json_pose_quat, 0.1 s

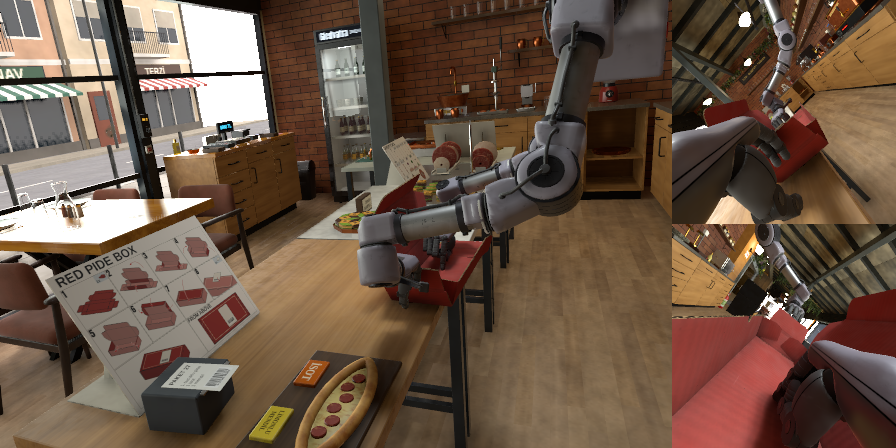R 413 -11 812, 1 46 -89, 3 89 46, 0, tips 21 44 80, 21 50 126, 5 43 74, -11 40 66, -27 37 59. L 371 327 881, 16 -41 -90, -5 90 -42, 45, tips 15 -17 124, 23 -77 125, 5 -77 125, -11 -40 66, -27 -38 60. Base. Camera -37 1245 1339, 51 -81 -27, -86 -50 -11
{"right": {"position": [0.413, -0.011, 0.812], "rotation": [0.002, 0.017, 0.972, 0.236], "gripper": 0.000, "thumb": [0.021, 0.044, 0.080], "index": [0.021, 0.050, 0.126], "middle": [0.005, 0.043, 0.074], "ring": [-0.011, 0.040, 0.066], "little": [-0.027, 0.037, 0.059]}, "left": {"position": [0.371, 0.327, 0.881], "rotation": [0.072, -0.043, 0.973, -0.214], "gripper": 0.045, "thumb": [0.015, -0.017, 0.124], "index": [0.023, -0.077, 0.125], "middle": [0.005, -0.077, 0.125], "ring": [-0.011, -0.040, 0.066], "little": [-0.027, -0.038, 0.060]}, "base": [0.000, 0.000, 0.000]}

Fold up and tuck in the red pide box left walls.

{"right": {"position": [0.406, -0.009, 0.796], "rotation": [0.004, 0.018, 0.974, 0.225], "index": [0.021, 0.050, 0.125], "middle": [0.005, 0.044, 0.074]}, "left": {"position": [0.370, 0.299, 0.895], "rotation": [0.072, -0.043, 0.973, -0.217], "thumb": [0.015, -0.018, 0.124], "ring": [-0.011, -0.041, 0.066]}}
